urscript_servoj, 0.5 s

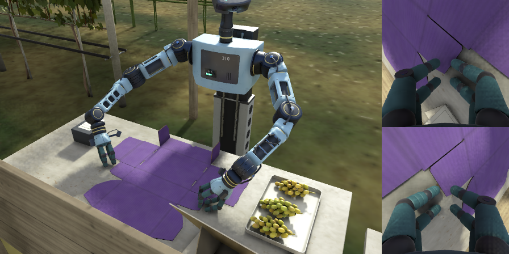R joints 58 42 -64 51 105 -59 -68, 632 -285 27, 32 53 -79, 40 68 61, 16, tips 19 -16 131, 19 16 131, -19 16 131, -19 -16 131. L joints 59 35 -67 55 99 -54 -57, 639 191 22, 30 -54 -79, -38 69 -62, 16, tips 18 16 131, 19 -16 131, -19 -16 131, -19 16 131. Torso joints 695. Base. Camera 1341 543 856, -73 -42 -53, -49 87 -1
servoj([1.0071, 0.7370, -1.1112, 0.8837, 1.8378, -1.0223, -1.1890]) # right
rq_move(219) # right
set_thumb([0.019, -0.016, 0.131]) # right
set_index([0.019, 0.016, 0.131]) # right
set_middle([-0.019, 0.016, 0.131]) # right
set_ring([-0.019, -0.016, 0.131]) # right
servoj([1.0255, 0.6149, -1.1751, 0.9620, 1.7349, -0.9339, -1.0025]) # left
rq_move(218) # left
set_thumb([0.018, 0.016, 0.131]) # left
set_index([0.019, -0.016, 0.131]) # left
set_middle([-0.019, -0.016, 0.131]) # left
set_ring([-0.019, 0.016, 0.131]) # left
set_torso([0.695])
set_base([0.000, 0.000, 0.0000])

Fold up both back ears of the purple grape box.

servoj([1.0060, 0.7379, -1.1112, 0.8854, 1.8377, -1.0214, -1.1888]) # right
rq_move(218) # right
set_thumb([0.018, -0.016, 0.131]) # right
set_index([0.019, 0.017, 0.132]) # right
set_middle([-0.019, 0.017, 0.132]) # right
servoj([1.0239, 0.6182, -1.1764, 0.9750, 1.7306, -0.9297, -0.9911]) # left
rq_move(220) # left
set_thumb([0.019, 0.016, 0.131]) # left
set_middle([-0.019, -0.016, 0.130]) # left
